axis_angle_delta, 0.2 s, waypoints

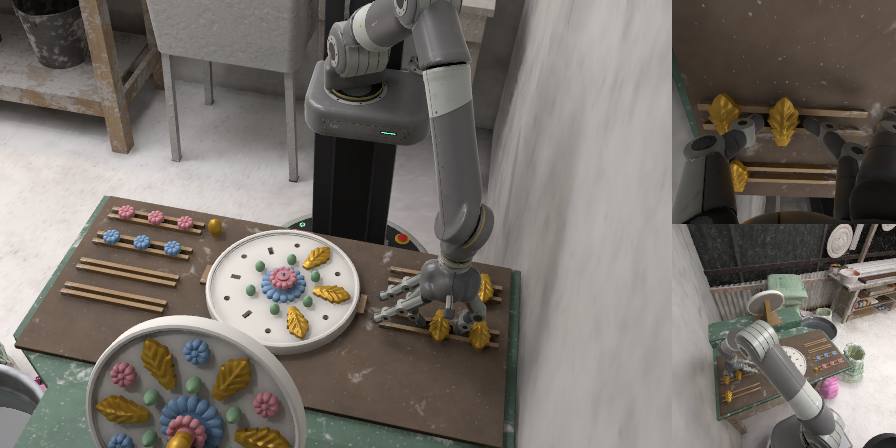R 569 253 814, 0 0 -100, -5 -100 0, 54, tips 0 -40 176, 30 125 157, 0 37 178, -30 122 159. Camera 1484 138 1959, -70 -8 -70, -16 99 4

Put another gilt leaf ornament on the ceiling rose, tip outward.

position: 0.1 0.0 0.0; rotation: 0.58 0.32 -0.75 0.4; gripper: 2.4; thumb: 0.0 1.4 0.0; index: 0.0 0.0 0.0; middle: 0.0 -1.4 0.0; ring: 0.0 0.3 -0.3
